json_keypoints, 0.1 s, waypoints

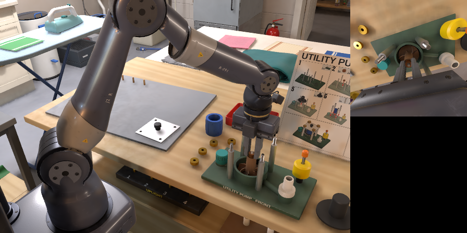R 414 -312 94, 0 0 -100, -4 -100 0, 17. Base. Camera -275 -528 651, 70 47 -53, 54 -84 -4
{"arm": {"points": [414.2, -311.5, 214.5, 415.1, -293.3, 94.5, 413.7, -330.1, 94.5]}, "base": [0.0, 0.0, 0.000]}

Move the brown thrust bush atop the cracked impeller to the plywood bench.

{"arm": {"points": [414.7, -310.8, 217.2, 415.1, -301.7, 97.1, 414.1, -322.0, 97.3]}, "base": [0.2, 0.3, 0.000]}
